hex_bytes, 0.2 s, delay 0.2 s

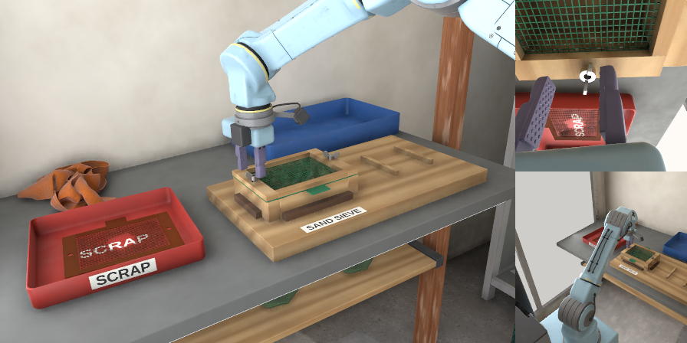R -20 322 744, 0 100 -1, 62 -1 -78, 43. Camera 1230, -3 40 92, 100 7 0

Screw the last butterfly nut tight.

7F07E47FA80080080065F
